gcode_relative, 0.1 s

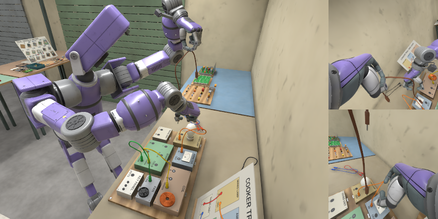R 463 238 251, -33 19 -92, 49 87 1, 14, tips 17 27 107, 17 67 108, 6 44 74, -10 40 66. L 411 311 515, 21 -7 -97, -97 8 -22, 0, tips 17 -39 107, 19 -52 108, 7 -45 63, -10 -43 56. Base. Camera 868 -306 694, -60 62 -50, 71 70 1

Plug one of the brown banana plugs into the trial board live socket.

T2 G91 G1 X-0.8 Y-5.4 Z2.9 A0.0 B0.0 C-0.9 S0.0
